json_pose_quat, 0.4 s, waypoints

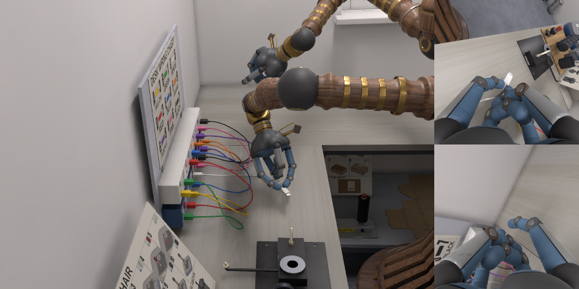R 732 -322 244, 73 -26 -63, -59 22 -78, 0, tips 0 27 136, 17 0 179, 0 -26 93, -17 0 178. L 575 136 79, -36 64 -68, -33 59 73, 0, tips 0 -27 137, 11 -8 175, 0 26 94, -12 -7 175. Base. Camera 508 1443 962, 17 -86 -49, -98 -17 -6
{"right": {"position": [0.732, -0.322, 0.244], "rotation": [0.248, -0.516, 0.741, -0.350], "gripper": 0.000, "thumb": [0.000, 0.027, 0.136], "index": [0.017, 0.000, 0.179], "middle": [0.000, -0.026, 0.093], "ring": [-0.017, 0.000, 0.178]}, "left": {"position": [0.575, 0.136, 0.079], "rotation": [0.103, 0.233, -0.887, -0.385], "gripper": 0.000, "thumb": [0.000, -0.027, 0.137], "index": [0.011, -0.008, 0.175], "middle": [0.000, 0.026, 0.094], "ring": [-0.012, -0.007, 0.175]}, "base": [0.000, 0.000, 0.000]}

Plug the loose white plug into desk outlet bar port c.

{"right": {"position": [0.732, -0.322, 0.243], "thumb": [0.000, 0.035, 0.121], "index": [0.018, 0.000, 0.179], "middle": [0.000, -0.025, 0.109]}, "left": {"position": [0.596, 0.139, 0.100], "rotation": [0.054, 0.128, -0.908, -0.396], "thumb": [0.000, -0.034, 0.122], "index": [-0.009, -0.009, 0.162], "middle": [0.000, 0.024, 0.109], "ring": [0.006, -0.006, 0.163]}}
